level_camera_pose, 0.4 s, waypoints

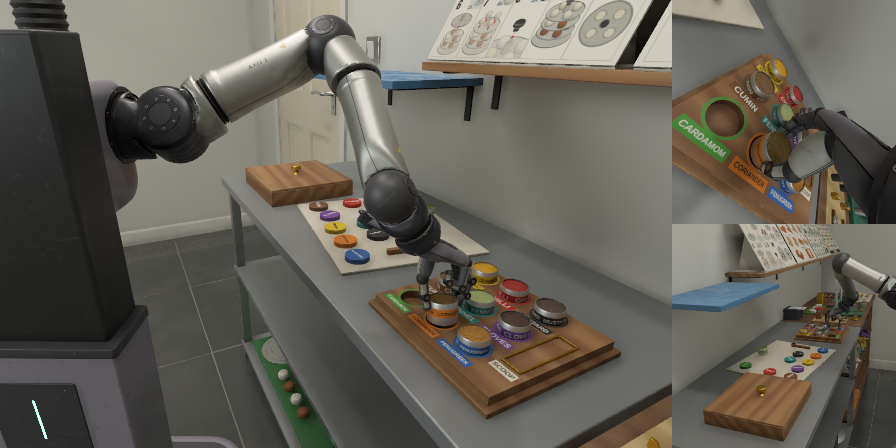R 165 358 563, 4 99 -11, 93 0 36, 40, tips 12 13 104, 20 65 105, 5 65 105, -8 36 47. Base. Camera 416, 0 38 92, 100 0 0
R541589391504599489593500536040t500500500i500500500m500500500r500500500 B500500500

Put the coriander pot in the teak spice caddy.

R541593390501600498593499536024t501513498i499492499m500496499r500499501
